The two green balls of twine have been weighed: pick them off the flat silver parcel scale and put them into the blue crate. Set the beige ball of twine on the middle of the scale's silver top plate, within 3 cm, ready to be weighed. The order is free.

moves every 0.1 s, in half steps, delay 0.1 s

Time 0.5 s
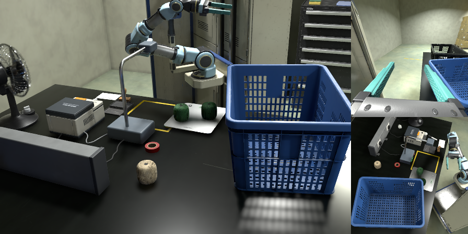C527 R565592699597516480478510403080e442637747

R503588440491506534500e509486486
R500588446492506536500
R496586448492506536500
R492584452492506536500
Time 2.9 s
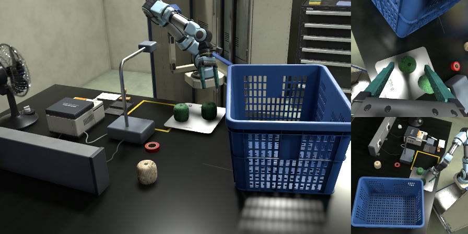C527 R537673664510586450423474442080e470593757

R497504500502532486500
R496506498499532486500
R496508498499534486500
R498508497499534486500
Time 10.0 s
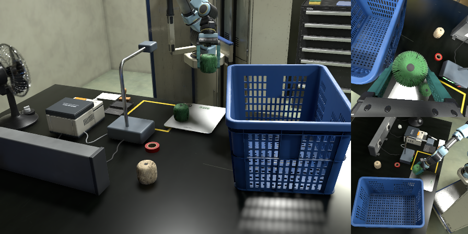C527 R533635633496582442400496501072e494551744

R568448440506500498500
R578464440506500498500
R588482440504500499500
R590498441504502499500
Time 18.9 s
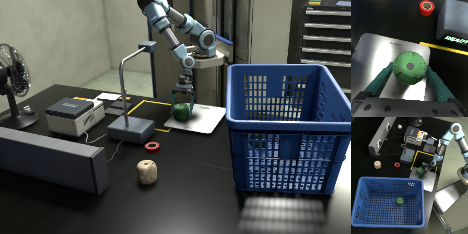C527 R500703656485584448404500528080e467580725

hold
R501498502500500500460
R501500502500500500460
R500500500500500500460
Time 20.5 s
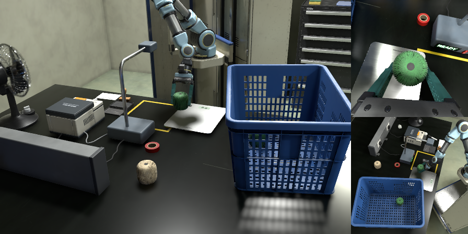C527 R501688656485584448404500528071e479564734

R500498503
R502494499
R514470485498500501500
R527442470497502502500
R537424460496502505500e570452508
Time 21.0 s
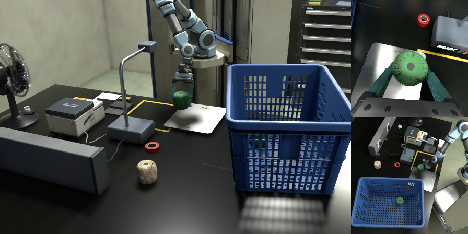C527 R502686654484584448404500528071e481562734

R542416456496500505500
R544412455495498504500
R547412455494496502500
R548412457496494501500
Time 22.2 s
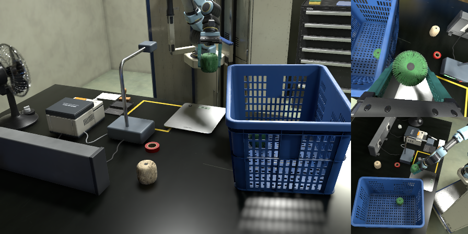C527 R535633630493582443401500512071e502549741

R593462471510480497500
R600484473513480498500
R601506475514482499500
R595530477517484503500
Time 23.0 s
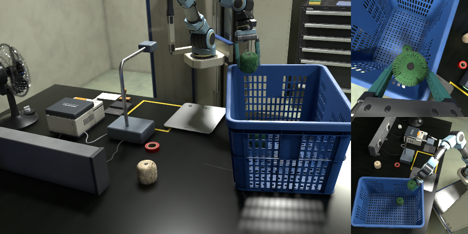C527 R574634619506592462401501486071e509565708

R550590493518494501500
R542592493518496501500
R540594493517496503500
R535596494517496503500
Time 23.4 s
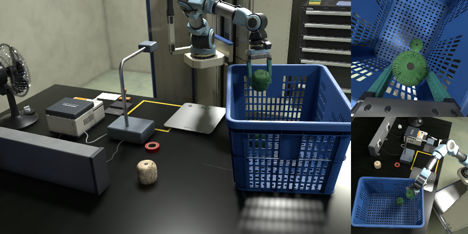C527 R586654617506597477402502481071e518578693

R531598495514498502500
R524600495513498500500
R518598494510498500500
R514594495508500501500
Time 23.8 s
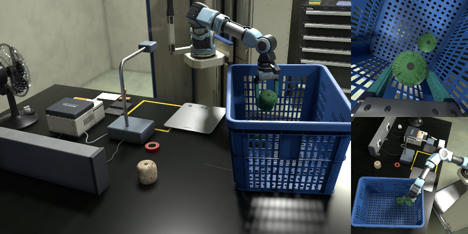C527 R593679615505599490402502479071e527597680

R510588497506500501500
R507574500504500499500
R503564500
R503550500502500499500
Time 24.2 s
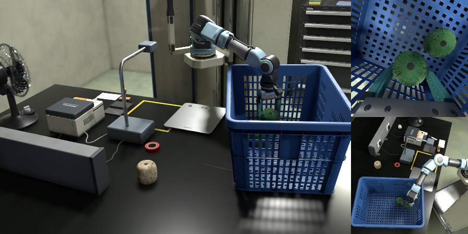C527 R595697615504600495402503479071e530607676

R500538500
R500518500
R500504500
hold
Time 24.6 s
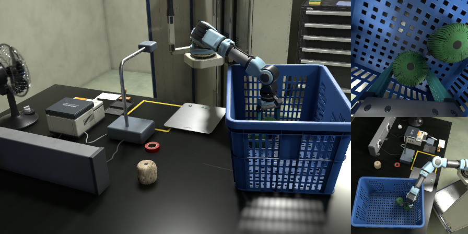C527 R596704614505600495402504479071e530611674

hold
R498500501501500502510
hold
R501498502500500500500
hold
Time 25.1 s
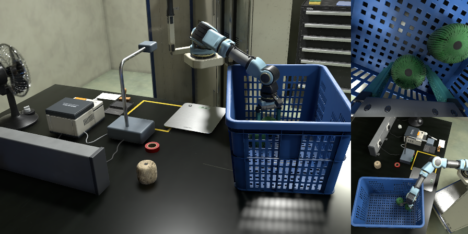C527 R595705614504600496402503479080e531611674

R498478501
R496444498
R495412494499504498500
R490396487499510498500
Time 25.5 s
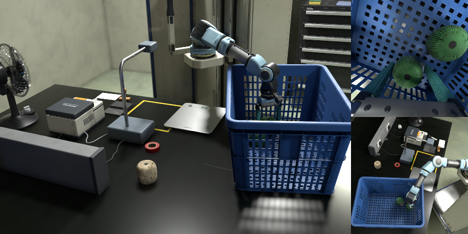C527 R595699614504600495402503479080e530608675

R487392480498514497500
R486392471498516497500
R482396466495520496500
R479398461495524496500
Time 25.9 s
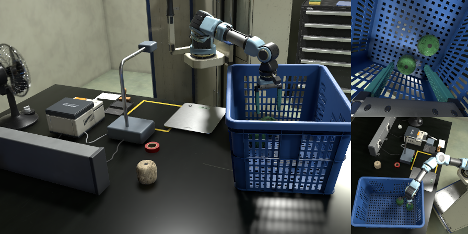C527 R593676610506600493401505489080e529599679

R472400456492526496500
R468404454491526494500
R460408450486528495500
R454412447484530495500
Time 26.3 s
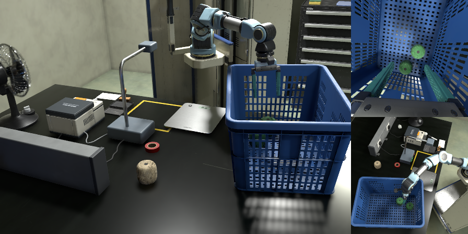C527 R587655600508599487401509507080e531593682

R447418445480530497500
R438426444478532501500
R431436444478532504500
R421446444478530507500
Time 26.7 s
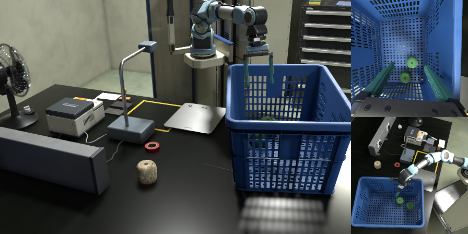C527 R576637588505596472405513528080e531588684

R414458444478528511500
R408466446479528515500
R402480448479526518500
R397494452478524521500
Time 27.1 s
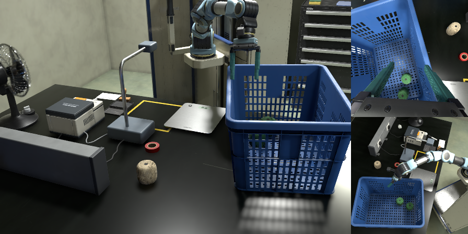C527 R555628574488589456413512548080e532588684

R395510459477522522500
R395524466475518523500
R395536473475514523500
R402546478475512521500
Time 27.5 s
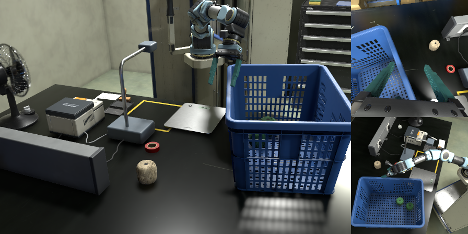C527 R535630565469578446419509558080e527588685

R405554483475510521500
R409556485475508521500
R412560488475506521500
R414562491475504521500
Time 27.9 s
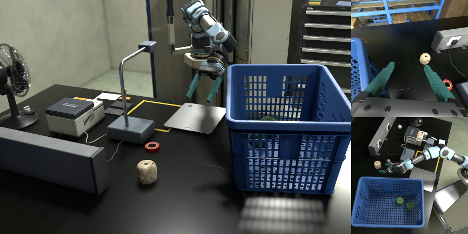C527 R512644560452559435423508563080e519587686

R417564492476502518500
R418564493477500517500
R418566493482498516500
R418566491485496516500
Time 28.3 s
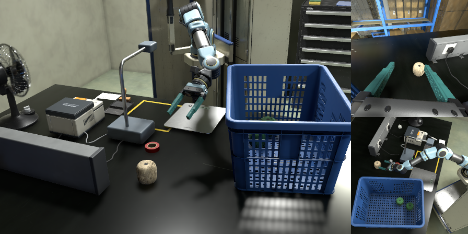C527 R494658558445541427422508563080e515593683

R423566490490488513500
R433566490497478510500
R443560490506472505500
R458556487513468500500
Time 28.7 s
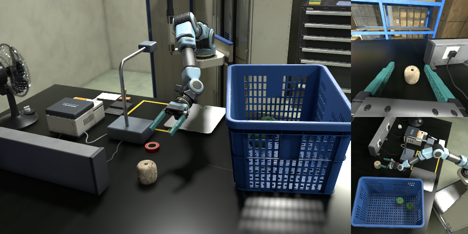C527 R478674556451533419415505553080e505603682

R469552481514470499500
R475558476513476500500
R483546477507486500500
R492520489503494500500
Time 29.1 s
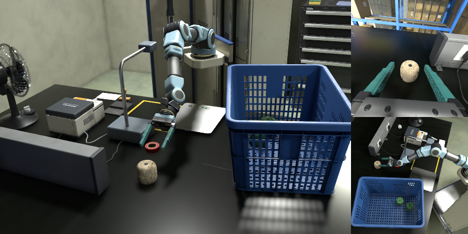C527 R472685552466540415407500537080e498611681

hold
hold
R501496502
R496510491
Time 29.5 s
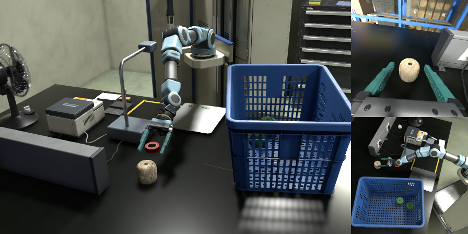C527 R470688550469542415406500534080e497614681

R487536475
R483556463
R481554461
R488546467
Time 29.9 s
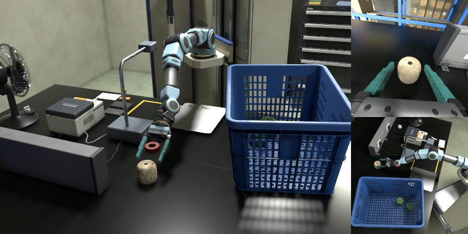C527 R467696544469542415406500535080e501631676

R489538476
R497520482
R503504490
hold
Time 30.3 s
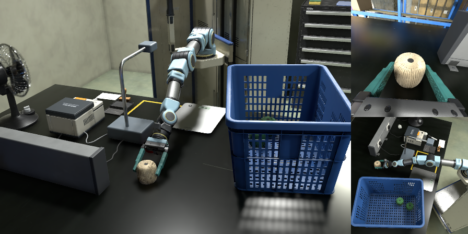C527 R465703539469542415406500535080e506643674

hold
R498498501500500500460
R498498501500500500460
R500498503500500500460
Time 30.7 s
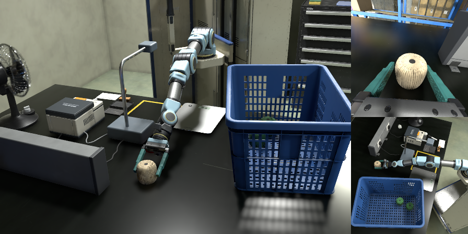C527 R466703539468541415406500535078e507644674

R501498502500500500490
R499486506500500500490
R500464510500500500490
R502436513
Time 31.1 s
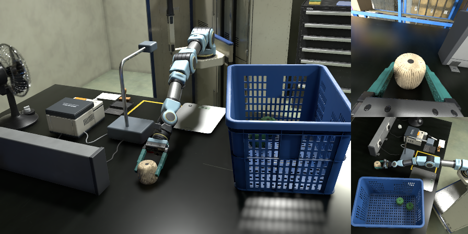C527 R466703539469542415406500535072e506642674

R509424518e490402513
R507434517e494422509
R503466510e496462505
R500492503
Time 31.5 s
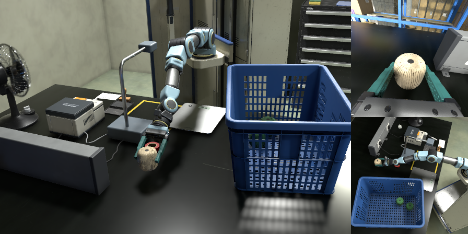C527 R467689542469541415406500534072e503625676

hold
hold
R524478519503496498500
R550460540508492497500
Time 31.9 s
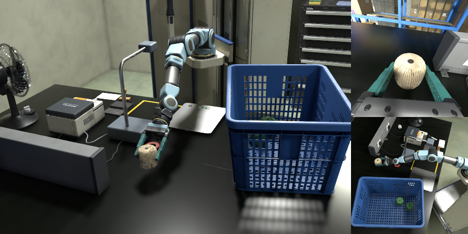C527 R467689543469542415406500534072e502620677

R561450559509490498500
R566458573509488498500
R562458581508488497500
R561460586505486496500
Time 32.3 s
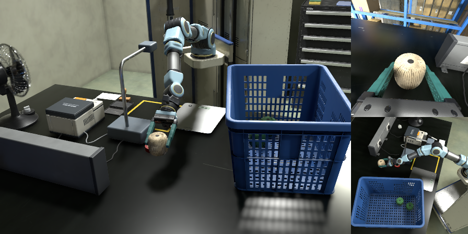C527 R481679556476547415404499527072e497597687

R558466589502486499500e471422561
R553470592502486499500e474430562
R553474595500486500500
R548476599500486500500
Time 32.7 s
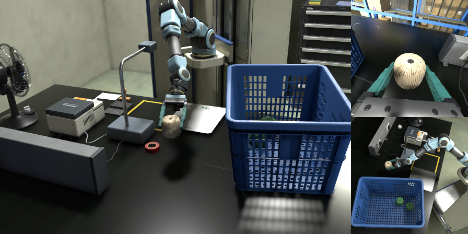C527 R492672573484548414402500518072e492585697

R547480600498486501500
R545480601497484500500
R544484599497484500500
R542488601497484500500
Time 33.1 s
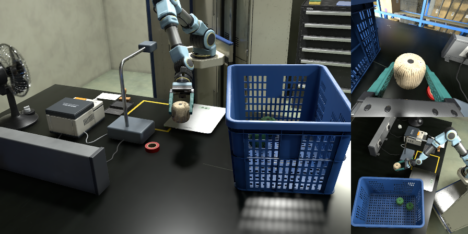C527 R503667597494547412400499506072e484573714

R543494602496482501500
R542498603497478500500
R540504605497476500500e458494561
R537514604496472498500e450508560
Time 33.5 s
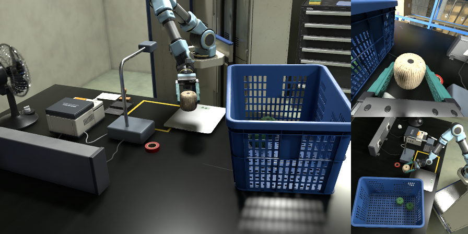C527 R511666617505545411400499494072e478570724

R535530601496468498500e433530557
R531540596499466498500e417552556
R524552587499464498500e406574557
R518564579499462498500e403594557
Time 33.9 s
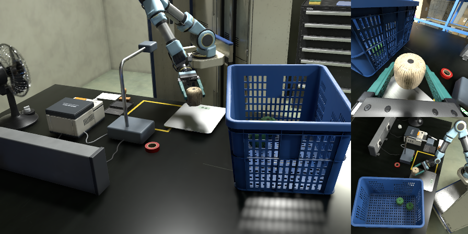C527 R519673641528543414405499469072e460579739

R514574569499462498500e407610556
R512576563500466500500e419616555
R510572550502474499500e436610548
R506564535502482499500e455594533
